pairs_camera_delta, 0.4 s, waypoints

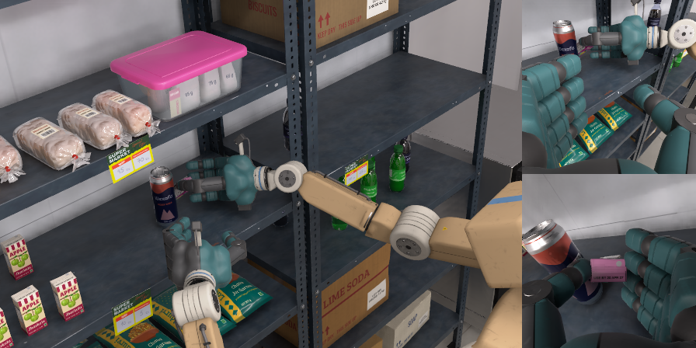R -178 24 1826, -95 7 31, 30 -12 95, 38, tips 0 -34 180, 43 30 183, 14 30 183, -14 30 183, -43 30 183. L -118 145 1536, -1 -36 93, 100 -7 -2, 64, tips 0 46 180, 43 -44 183, 14 -44 183, -14 -44 183, -43 -44 183. Camera 2299, -6 -85 -52

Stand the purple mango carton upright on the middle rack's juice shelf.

R: position x=+0 y=+1 z=-2 rotation rx=-0.1 ry=-0.1 rz=+0.0 grip=-15 thumb thumb_x=+0 thumb_y=+15 thumb_z=-4 index index_x=+0 index_y=-8 index_z=-2 middle middle_x=+0 middle_y=-8 middle_z=-2 ring ring_x=+0 ring_y=-8 ring_z=-2 little little_x=+0 little_y=-8 little_z=-2 | L: position x=+0 y=+0 z=+0 rotation rx=+0.0 ry=+0.0 rz=+0.0 thumb thumb_x=+0 thumb_y=+0 thumb_z=+0 index index_x=+0 index_y=+0 index_z=+0 middle middle_x=+0 middle_y=+0 middle_z=+0 ring ring_x=+0 ring_y=+0 ring_z=+0 little little_x=+0 little_y=+0 little_z=+0
